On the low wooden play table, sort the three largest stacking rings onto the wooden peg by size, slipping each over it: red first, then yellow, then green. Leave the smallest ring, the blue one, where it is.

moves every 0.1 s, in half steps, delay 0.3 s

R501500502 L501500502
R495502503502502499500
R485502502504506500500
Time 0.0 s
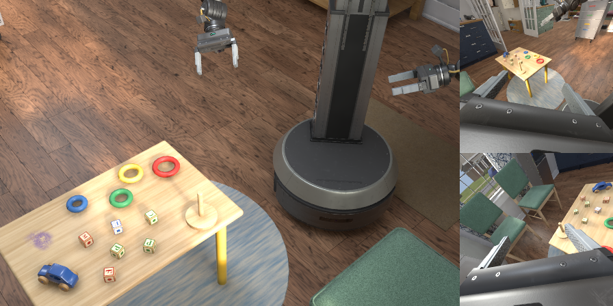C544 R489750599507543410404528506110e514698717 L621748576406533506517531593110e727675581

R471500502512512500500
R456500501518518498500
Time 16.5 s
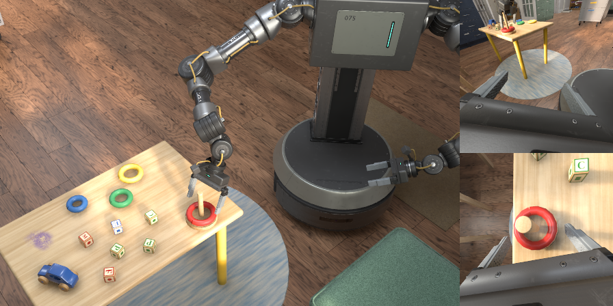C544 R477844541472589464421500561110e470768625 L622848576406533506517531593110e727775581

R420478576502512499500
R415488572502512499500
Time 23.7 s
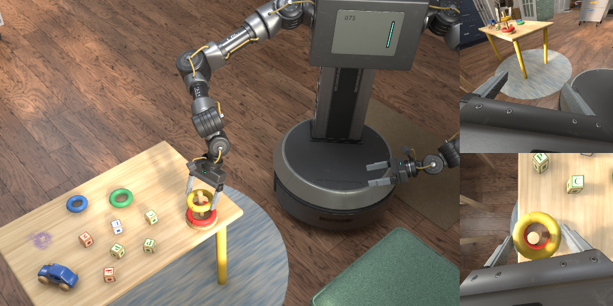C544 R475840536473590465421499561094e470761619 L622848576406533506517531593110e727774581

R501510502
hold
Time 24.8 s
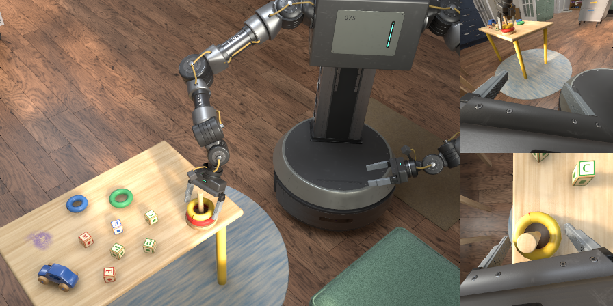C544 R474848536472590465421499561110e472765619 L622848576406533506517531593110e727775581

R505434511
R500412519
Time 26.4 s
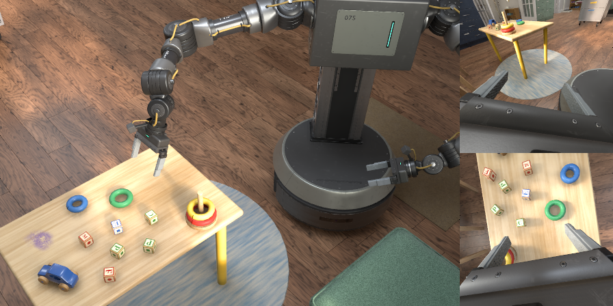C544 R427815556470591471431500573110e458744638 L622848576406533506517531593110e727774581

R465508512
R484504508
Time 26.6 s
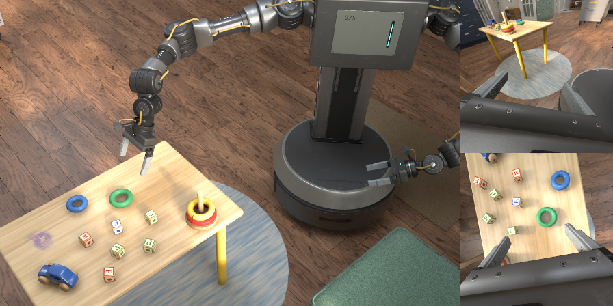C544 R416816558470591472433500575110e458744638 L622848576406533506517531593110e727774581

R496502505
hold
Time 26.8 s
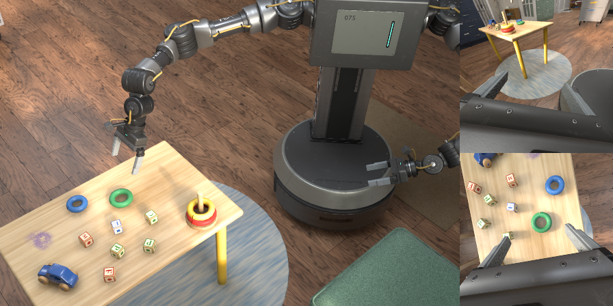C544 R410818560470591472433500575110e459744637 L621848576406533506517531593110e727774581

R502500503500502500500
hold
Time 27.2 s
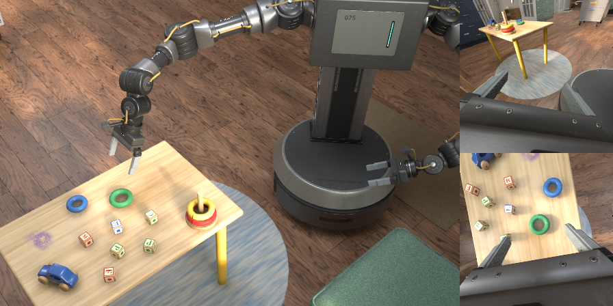C544 R409818560469591472433500575110e459744636 L622848576406533506517531593110e727774581

R504504502 L501504502
R504516502e509518473 L501516502e492518495
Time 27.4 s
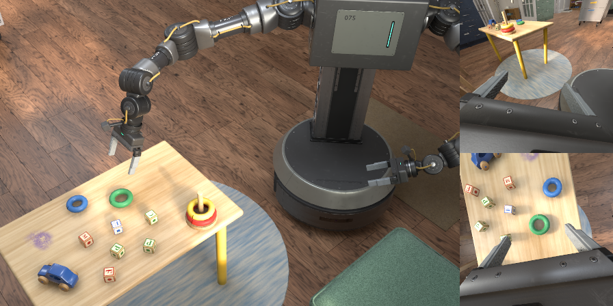C544 R409818560469591473434500575110e459744636 L622848576406533506517531593110e727774581

R505532504e507534474 L501532502e492534495
R502546503e507550474 L500546500e492548498
R502554503e511556472 L500554500e490554499
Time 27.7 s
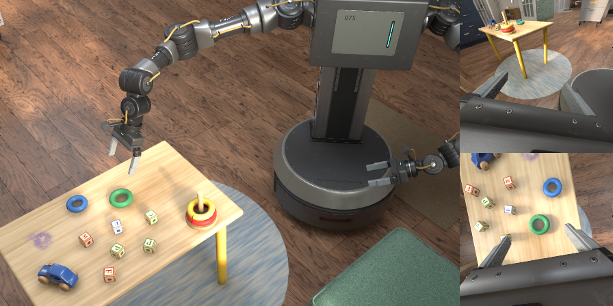C544 R409818560469591473434500575110e459745635 L622848576406533506517531593110e727775581

R502554503e511556472 L501554502e490554499
R504548502e509554473 L501550502e492550498
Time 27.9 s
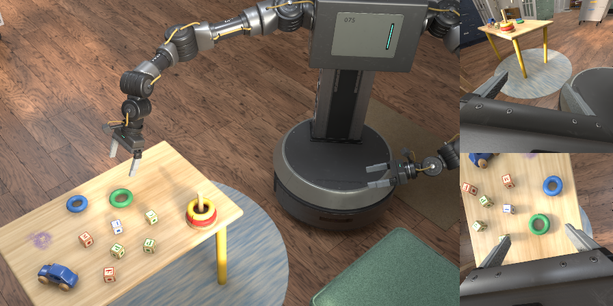C544 R409821560469591473434500575110e459747635 L622852576406533506517531593110e727778581

R504544502e507552474 L500544500e493546497
R504546502e508552476 L501546502e493548497
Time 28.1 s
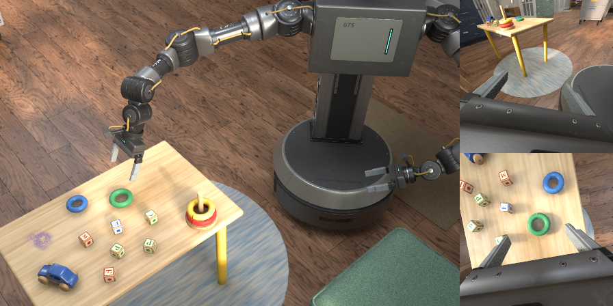C544 R409827560469591473434500575110e459752635 L621857576406533506517531593110e727783581

R502548503e508554476 L501548502e493550497
R502540503e508552476 L501542502e496546498
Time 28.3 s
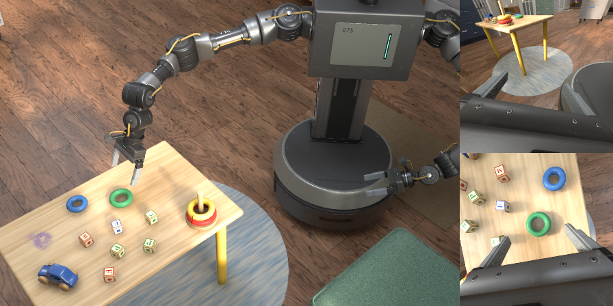C544 R409832560469591473434500575110e459757635 L621863576406533506517531593110e726788581

R502526503e507542477 L501528502e500534496
hold
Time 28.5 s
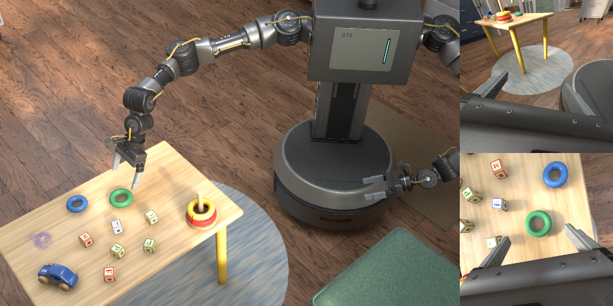C544 R409837560469591473434500575110e459762635 L621867576406533506517531593110e726793581

hold
hold
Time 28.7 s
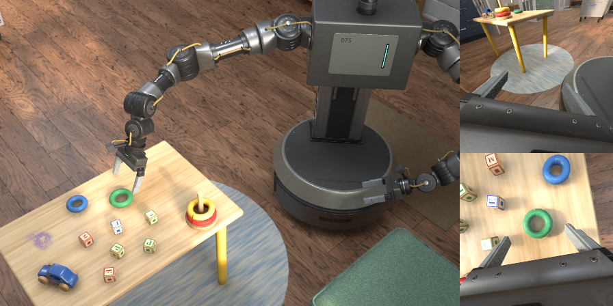C544 R409842560469591473434500575110e459767635 L621872576406533506517531593110e726798581

hold
hold
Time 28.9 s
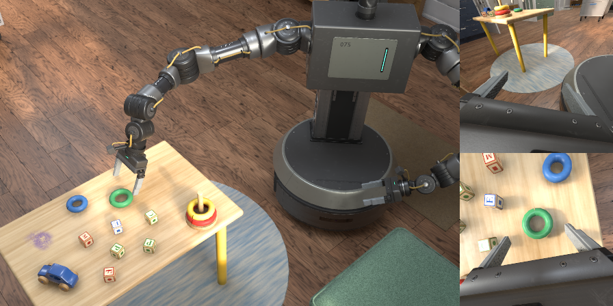C544 R409843560469591472434500575110e459769635 L622873576406533506517531593110e727800580

R498516501
R494530499
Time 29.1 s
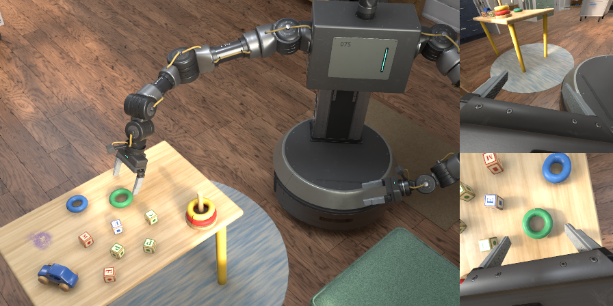C544 R409843560469591472434500575110e459769635 L622873576406533506517531593110e727799580

R490548492
R487554491
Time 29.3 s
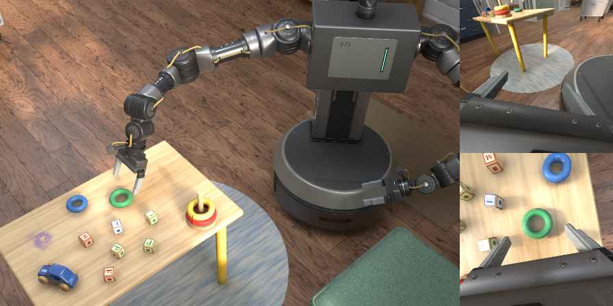C544 R409843560469591473434500575110e459769635 L622873576406533506517531593110e727799580

R490548492500498500500
R492538495
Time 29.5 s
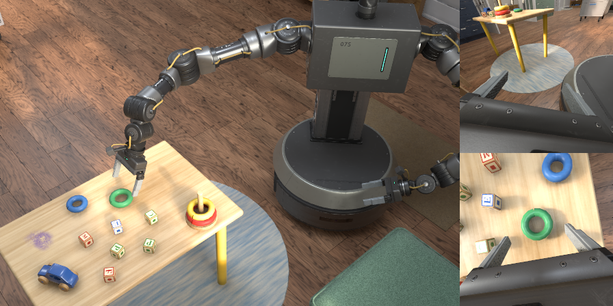C544 R408846560469591473434500575110e460770633 L622873576406533506517531593110e727799580

R498524497
R502514499
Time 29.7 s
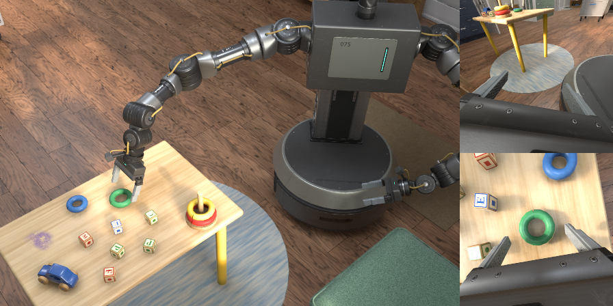C544 R406852558470591473434500575110e462773629 L622873576406533506517531593110e727799580

hold
hold
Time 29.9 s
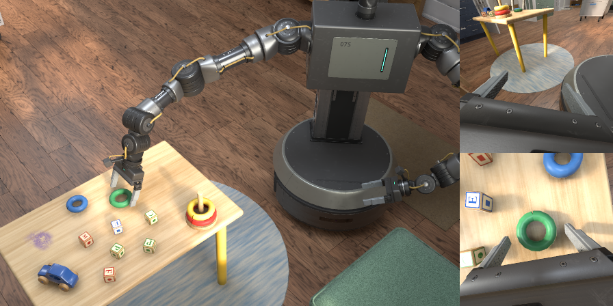C544 R405856557470591473433500574110e464776624 L622873576406533506517531593110e727799580

R506500506
R507500507500500500463
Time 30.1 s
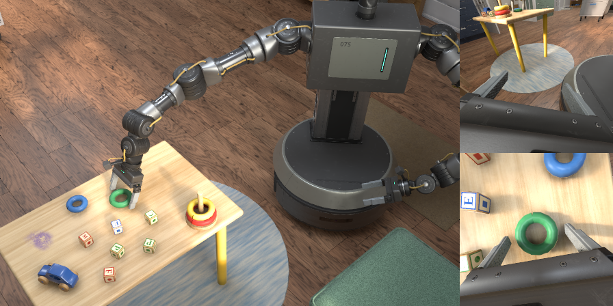C544 R404858557470591473433500574110e466776622 L622873576406533506517531593110e727799580

hold
hold
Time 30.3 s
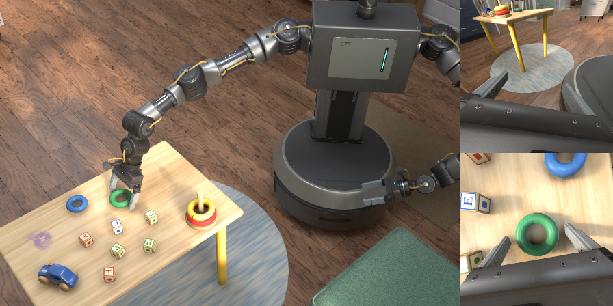C544 R404858556470591473433500574110e466777621 L622873576406533506517531593110e727799580

hold
hold
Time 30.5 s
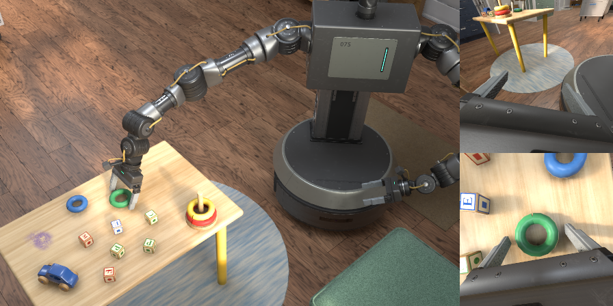C544 R404858556470591473433500574110e466777621 L622873576406533506517531593110e727800580

hold
hold
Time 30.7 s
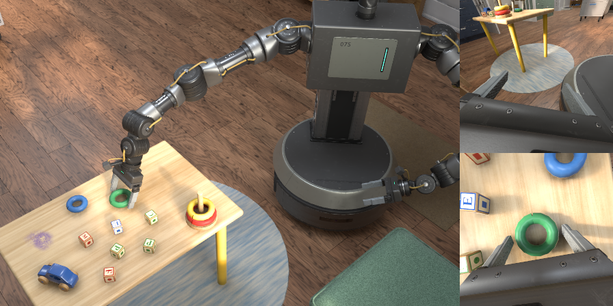C544 R404858557470591473433500574092e466777621 L622873576406533506517531593110e727800580

hold
R511488503
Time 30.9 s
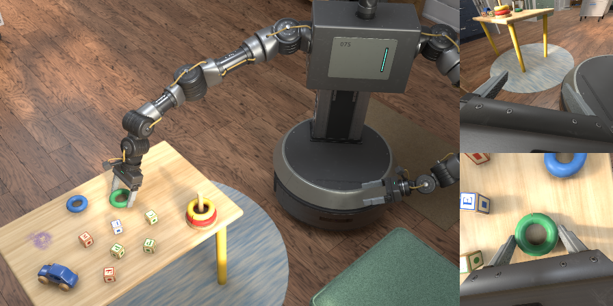C544 R404858557470591473433500574084e466777621 L622873576406533506517531593110e727800580

R519474500
R535452495498500501500
R553436490
R569428485500496500500
